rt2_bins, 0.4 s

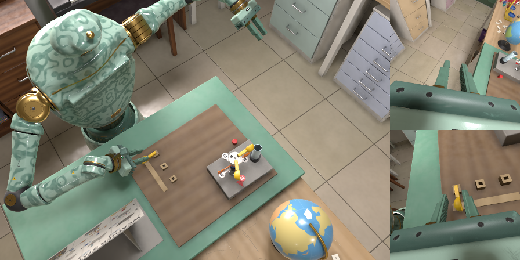R 440 -71 75, 14 77 -62, 98 -18 0, 30. L 498 543 278, 82 6 -57, 9 -100 1, 22. Camera 940 -242 1201, -34 31 -89, 73 69 -4

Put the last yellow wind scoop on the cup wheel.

0 129 131 125 128 128 128 185 128 128 128 128 128 128 204
